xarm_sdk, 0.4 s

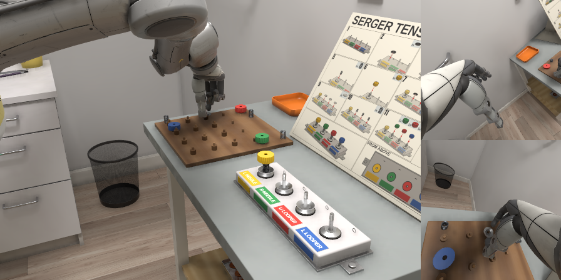R 593 74 849, 0 0 -100, 47 88 0, 20, tips 16 26 122, 17 75 124, 7 47 80, -11 43 71. L 584 339 1087, 0 0 -100, -100 0 0, 104, tips 9 10 133, 25 -112 135, 6 -113 135, -11 -113 131. Base. Camera 381 -900 1222, 20 89 -41, 97 -24 -4
right.set_servo_cartesian([593.4, 73.8, 848.5, -179.9, -0.2, 151.8])
right.set_gripper_position(161)
right.move_thumb(15.6, 25.6, 122.3)
right.move_index(17.3, 75.5, 123.6)
right.move_middle(7.0, 47.4, 80.0)
right.move_ring(-11.0, 43.5, 71.0)
left.set_servo_cartesian([583.7, 339.3, 1086.7, 179.8, -0.1, -90.0])
left.set_gripper_position(850)
left.move_thumb(8.8, 10.0, 133.1)
left.move_index(24.9, -112.4, 134.9)
left.move_middle(6.5, -112.6, 135.3)
left.move_ring(-11.3, -113.3, 131.3)
base.move(0.0, 0.0, 0.0)

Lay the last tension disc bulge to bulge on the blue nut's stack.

right.set_servo_cartesian([593.2, 74.0, 843.7, -179.9, -0.1, 151.7])
right.move_thumb(15.8, 25.3, 122.3)
right.move_index(17.3, 74.9, 123.6)
right.move_middle(7.0, 47.1, 79.7)
right.move_ring(-11.0, 43.4, 70.9)
left.set_servo_cartesian([583.7, 339.0, 1086.8, 179.9, -0.1, -90.0])
base.move(0.1, -0.1, 0.0)
